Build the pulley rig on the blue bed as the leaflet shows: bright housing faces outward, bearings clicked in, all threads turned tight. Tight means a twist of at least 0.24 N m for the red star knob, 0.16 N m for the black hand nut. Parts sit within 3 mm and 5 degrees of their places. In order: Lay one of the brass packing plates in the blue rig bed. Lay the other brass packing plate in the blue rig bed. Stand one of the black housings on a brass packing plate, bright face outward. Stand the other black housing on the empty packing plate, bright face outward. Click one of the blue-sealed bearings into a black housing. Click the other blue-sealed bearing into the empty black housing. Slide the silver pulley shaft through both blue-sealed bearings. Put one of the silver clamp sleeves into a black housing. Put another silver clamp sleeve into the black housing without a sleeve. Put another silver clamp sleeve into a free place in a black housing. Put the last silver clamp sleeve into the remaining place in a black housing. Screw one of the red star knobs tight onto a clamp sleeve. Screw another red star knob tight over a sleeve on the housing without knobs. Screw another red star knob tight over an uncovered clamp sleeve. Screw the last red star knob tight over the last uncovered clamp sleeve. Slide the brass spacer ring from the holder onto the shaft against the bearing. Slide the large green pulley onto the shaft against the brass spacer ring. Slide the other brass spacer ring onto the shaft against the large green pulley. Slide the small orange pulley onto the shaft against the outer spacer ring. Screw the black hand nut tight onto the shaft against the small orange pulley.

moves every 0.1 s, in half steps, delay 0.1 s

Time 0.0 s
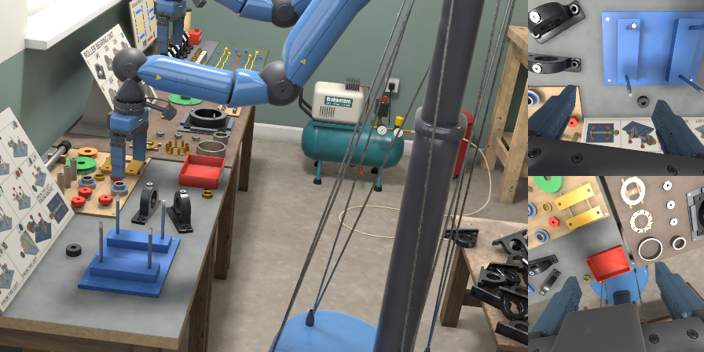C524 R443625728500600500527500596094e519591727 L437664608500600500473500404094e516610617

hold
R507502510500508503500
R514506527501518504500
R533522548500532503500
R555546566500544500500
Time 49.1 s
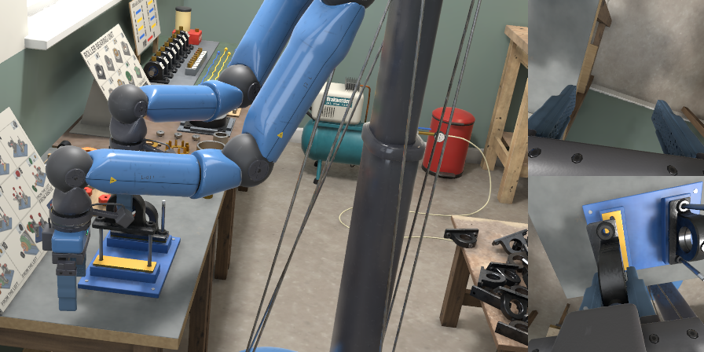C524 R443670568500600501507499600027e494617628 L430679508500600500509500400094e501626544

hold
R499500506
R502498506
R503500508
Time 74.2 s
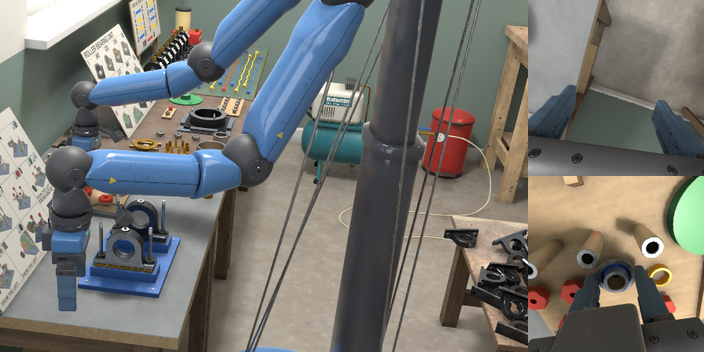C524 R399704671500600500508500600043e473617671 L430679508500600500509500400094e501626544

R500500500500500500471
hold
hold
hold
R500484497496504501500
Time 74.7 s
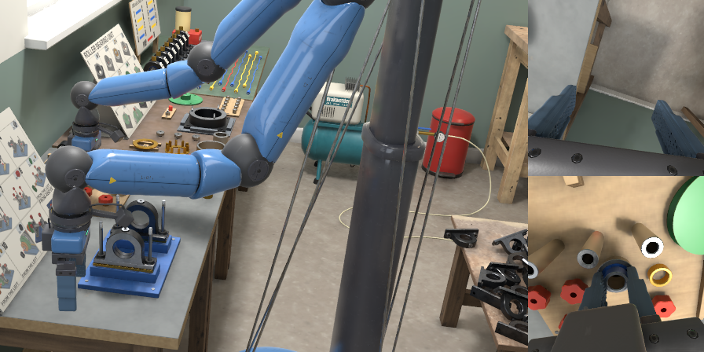C524 R399704671501600500508500600028e473617671 L430679508500600500509500400094e501626544

R504468492488512501500
R518452474470530500500
R539442452450548497500
R561454428437560489500
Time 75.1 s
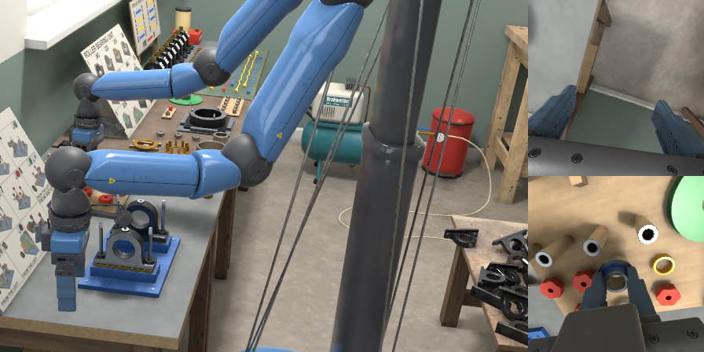C524 R400698668500599489520511597028e478621672 L430679508500600500509500400094e501626544

R578476411430564479500
R585490403429560470500
R585496403427556464500
R584500404425552455500
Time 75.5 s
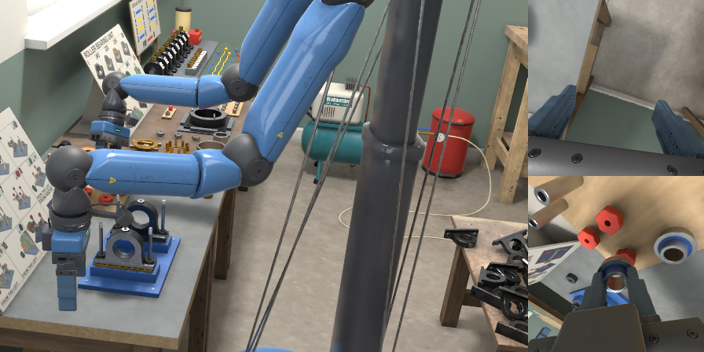C524 R416691650496582443563546563028e496630675 L430679508500600500509500400094e501626544

R583500407425546451500
R583500410426536445500
R581498411425528441500
R569496415430520442500
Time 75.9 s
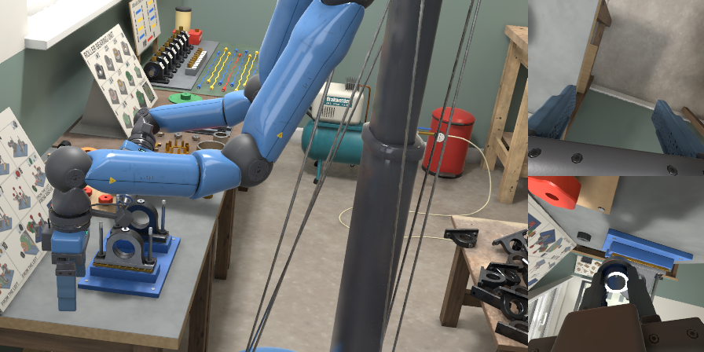C524 R434691629493541409592537510028e510634673 L430679508500600500509500400094e501626544

R553494424441512449500
R529494444464504467500
R509498469484500485500
R502500486494500495500
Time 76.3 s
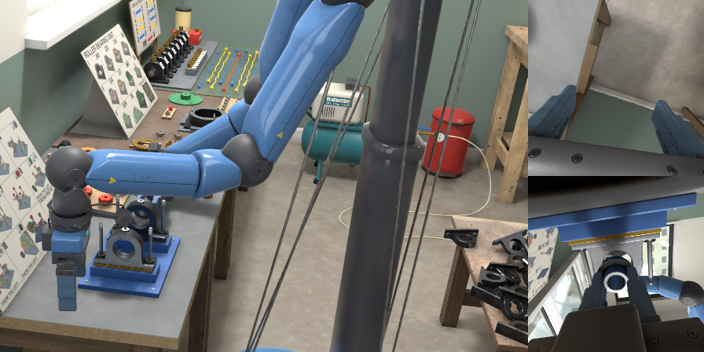C524 R445690613492503400600503492028e508633671 L430679508500600500509500400094e501626544

R502500496
hold
hold
R500500497
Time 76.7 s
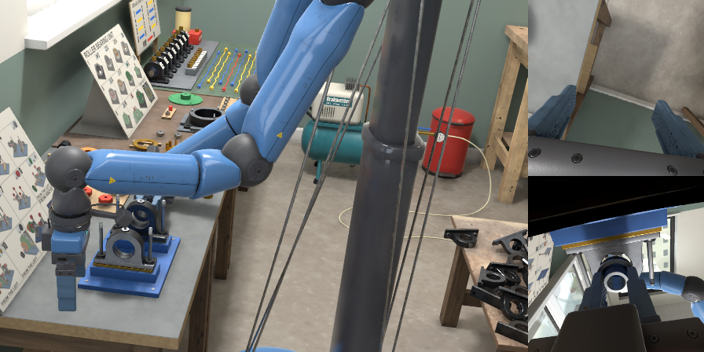C524 R445690611492500400600500492028e507633671 L430679508500600500509500400094e501626544

R501500494
R501498492
R500498490
R500498490
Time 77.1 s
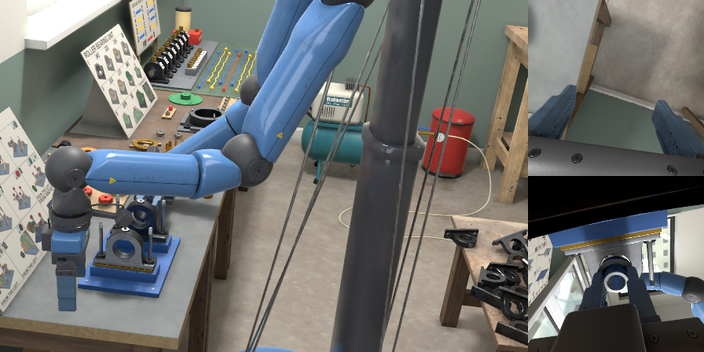C524 R445690610492500400600500492028e507633670 L430679508500600500509500400094e501626544

R500500490
R500500490
R500498490
R500500493
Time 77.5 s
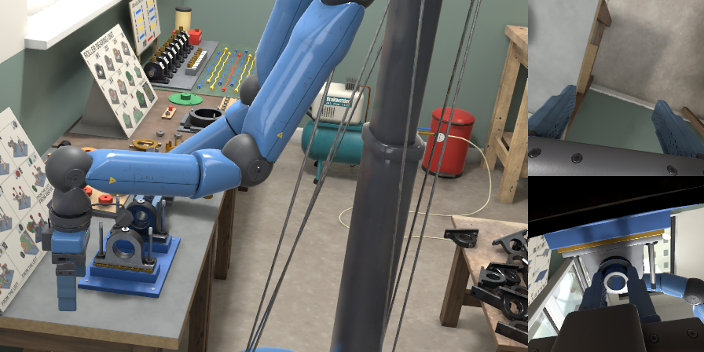C524 R445690608491500400600500491028e506633670 L430679508500600500509500400094e501626544

R500500497
hold
hold
R500498497
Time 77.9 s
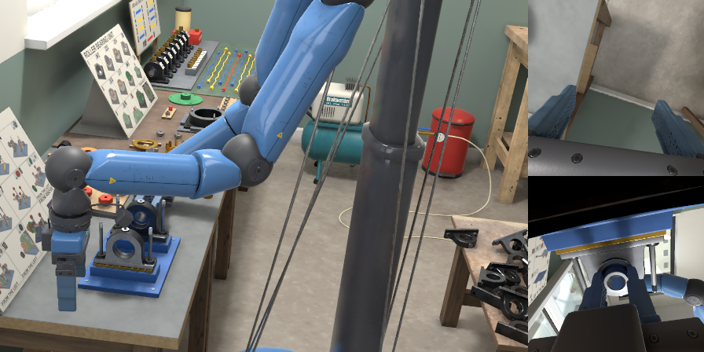C524 R445690607492500400600500492028e506633669 L430679508500600500509500400094e501626544

R501498492
R501500487
R500500483
R500500480
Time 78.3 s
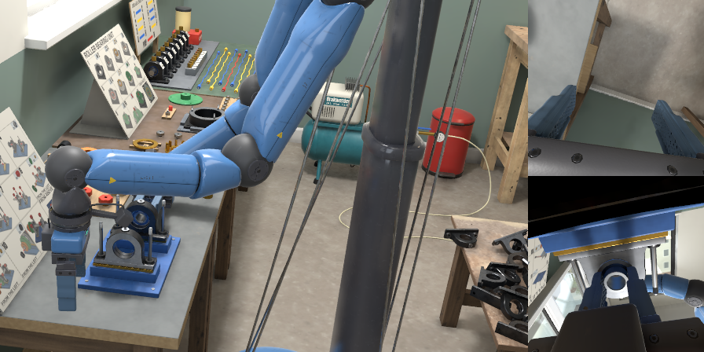C524 R445690606491500400600500491028e506633669 L430679508500600500509500400094e501626544

R500500473
R499500468
R498500467
hold
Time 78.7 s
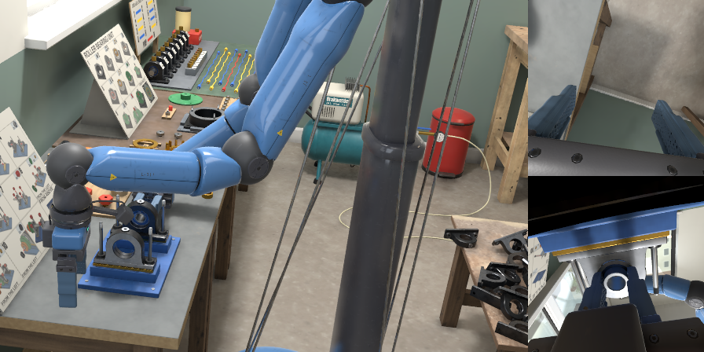C524 R445690605491499400600500491029e506633669 L430679510500600499509499400094e501626545

hold
hold
hold
R501504477
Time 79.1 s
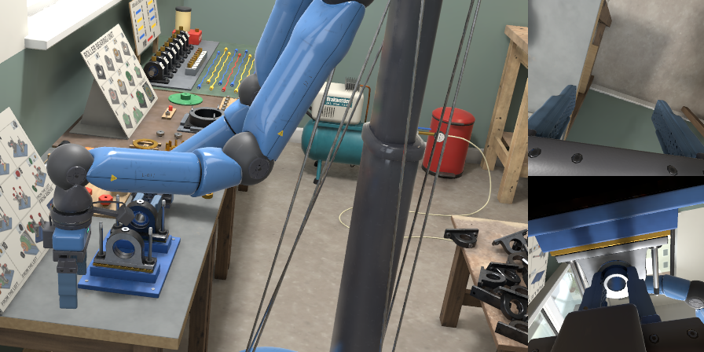C524 R445690605492500400600500492028e505633668 L430679509500600500509500400094e501626545

R501504484
R501504494
R504504505
R503504508
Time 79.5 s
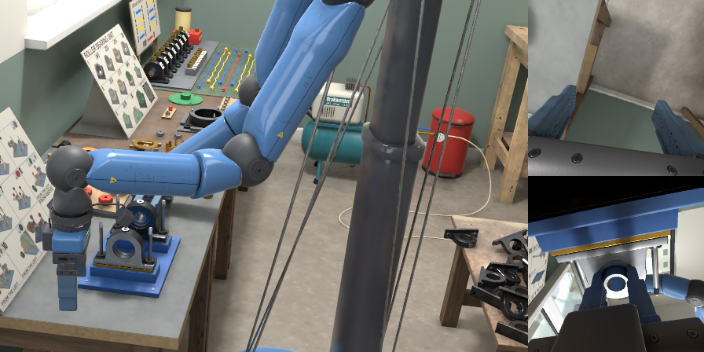C524 R445690605492499400600500492028e506633668 L431679508500600500509500400094e501626544

R504504509
hold
R502500506
hold
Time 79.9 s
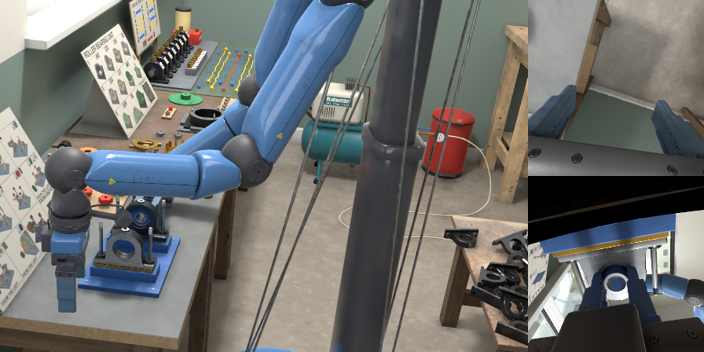C524 R445690605492500400600500492028e506633669 L430679508500600500509500400094e501626544

hold
R501498504
R502498503499500498512
hold
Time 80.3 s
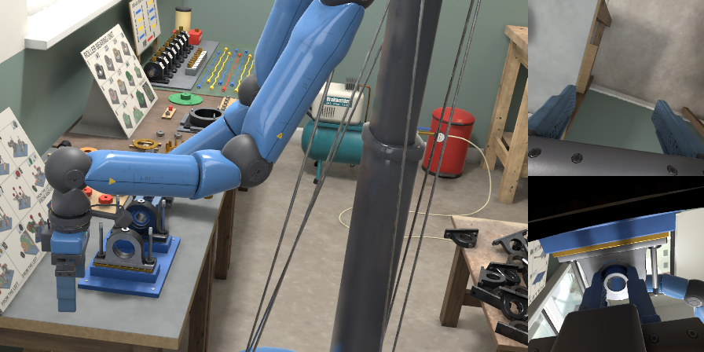C524 R445690605492500400600500492028e506633669 L430679508500600500509500400094e501626544

hold
hold
R501500502500500500500
hold
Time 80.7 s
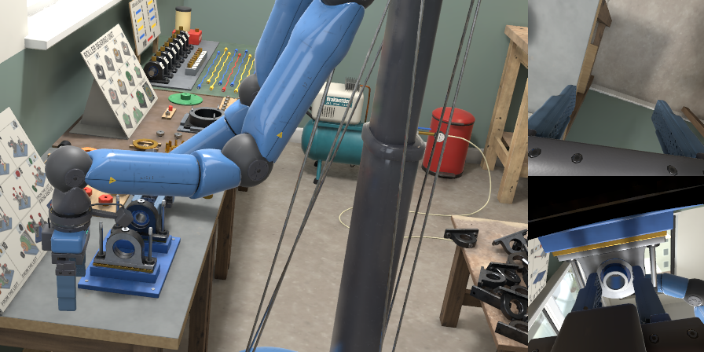C524 R445690606492500400600500492040e506633669 L430679508500600500509500400094e501626545

hold
hold
hold
R502498516 L499478506497508502500
R502498533503500500500 L493458518494522505500
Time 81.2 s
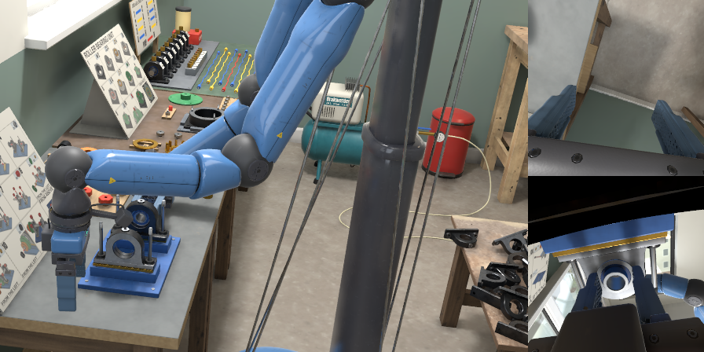C524 R445690606492500400600500492040e505633669 L430679508500600500509500400094e501626544

R501498549512504506500 L479454553489544505500
R499496560523508511500 L466460589485566506500
R497488571531510512500 L461476613482578506500
R492476577536510516500 L460490621481580504500
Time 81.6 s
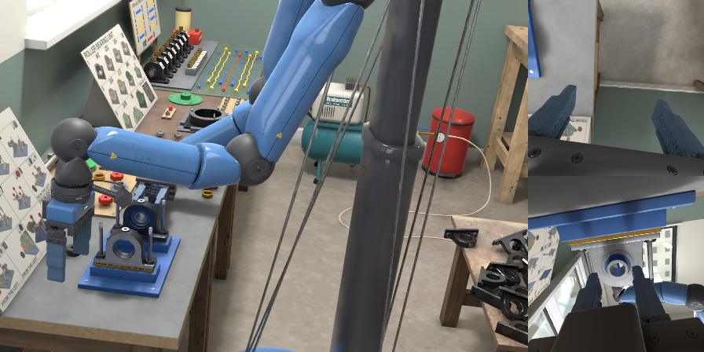C524 R445690616489509401599505489040e515635671 L426671519495600493476492403094e503627550

R487466584542510517500 L462502624481580504500
R483458592547510517500 L465508625484580505500
R480446601554508520500 L467510625484580505500
R477438608560506521500 L470510626481580504460
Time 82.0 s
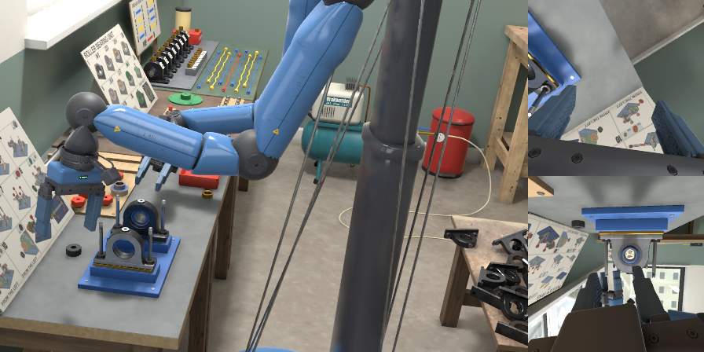C524 R443683635478538410597521485040e530636671 L417670547484598485425478437094e505629561

R475434612563504518500 L474512630479578505460
R475430615563502516500 L478512633480578507460
R473428616565500515500 L482512632480578507500
R473426616565498512500 L487514631480576507500
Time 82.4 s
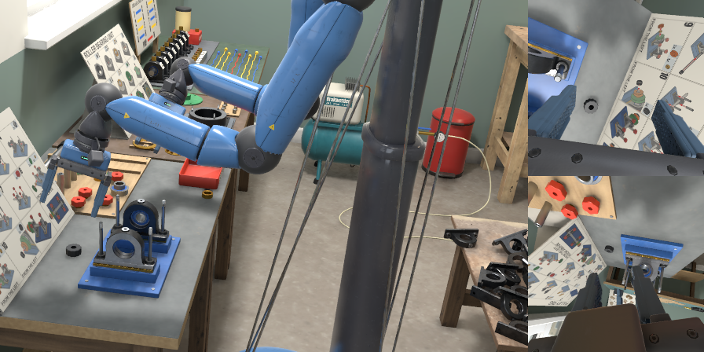C524 R438668660468571437592539496040e532636670 L412673576470594483405469495094e506630570

R475424615566496509500 L491514630479574508465
R474424618568494505500 L495514632479576508500
R474428618566494502500 L498514633479574508500
R477434611560494498500 L503516634477574509500
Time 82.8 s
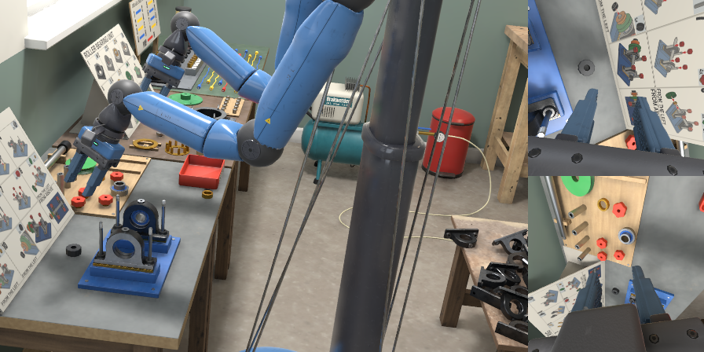C524 R433652686463590478589542519040e522635674 L410676605457590489422469554045e507629578

R482456587549494496500 L509516635477574512500
R488480561535496497500 L513518634478574514500
R492494530518498497500 L519522632478574514500
L523524630478572514500
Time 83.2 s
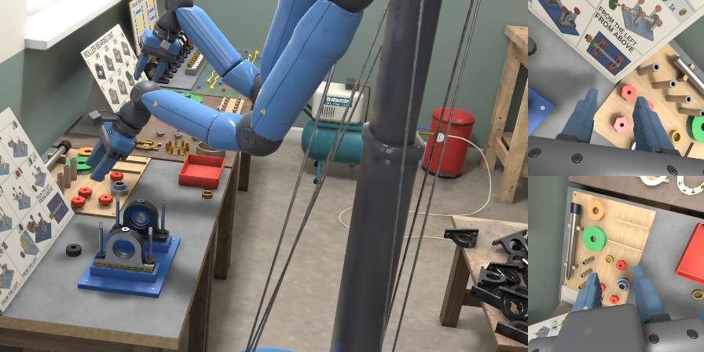C524 R430642706465593510589530535040e512634677 L412680635446584501467478592045e507627587

R500498500 L526534620477570516500
L526542607480564517500
L520544572486548515500
R499500498 L512540536493530510500
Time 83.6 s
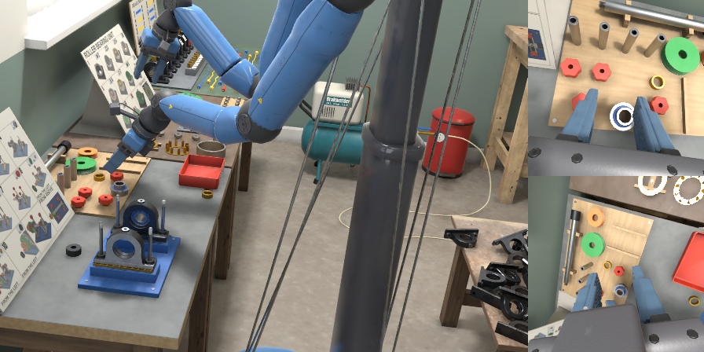C524 R429642707465593512589528536040e511634677 L418687662441579516520495598045e506623597

L504524512496514505500
hold
hold
hold
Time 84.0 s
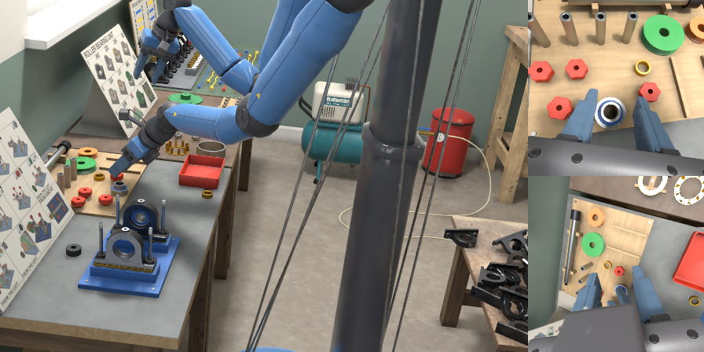C524 R429642707465593512589528536040e511634677 L419693667439577522534500594045e506622599

hold
hold
L499510498
L499520498
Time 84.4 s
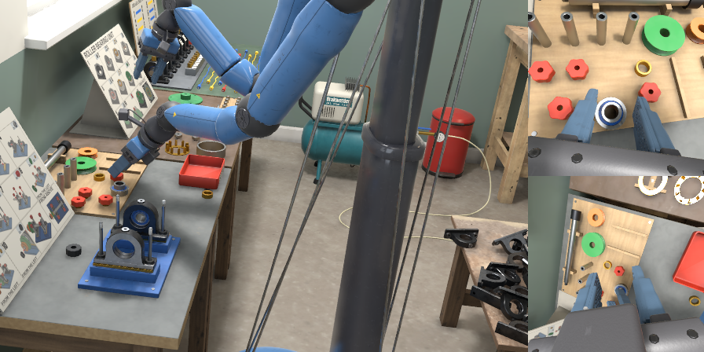C524 R429642707465593512589529536040e511634677 L419693667440577522534500594045e506622599

L497532500
L498540501
L502532499
L503516500
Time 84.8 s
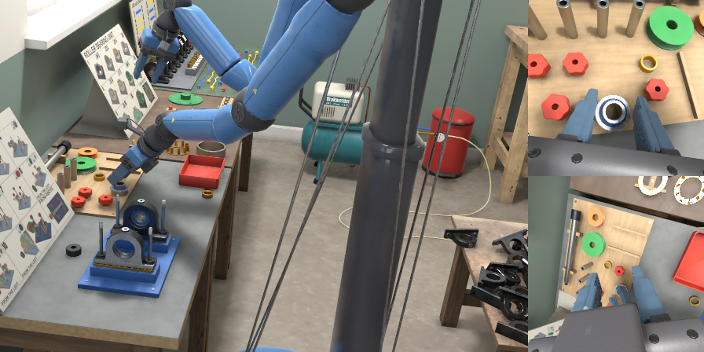C524 R429642707465593512589529536040e511634677 L419700667439577522534500594045e503619602

hold
L500500500
L500500500500500500460
L500500500500500500460
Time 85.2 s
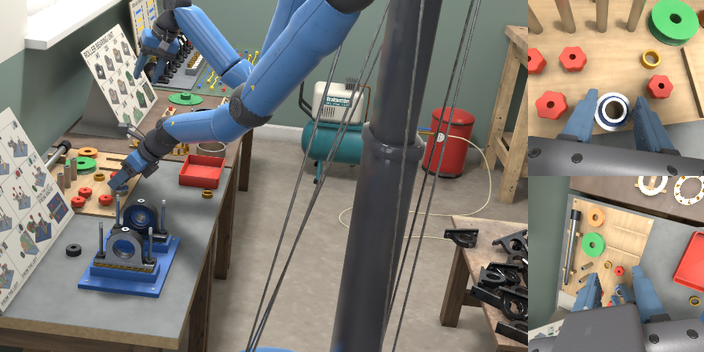C524 R429642707465593512589529536040e511634677 L419702667439577522534500594045e502618603

L500500500500500500460
hold
L502500499500500500466
hold
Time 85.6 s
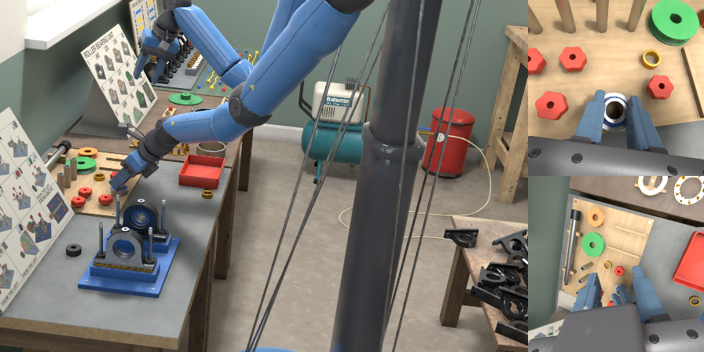C524 R429642707465593512589529536040e511634677 L419702667439577522534500594028e502618603

hold
hold
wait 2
L498488497500498497500
L497472490501494494500
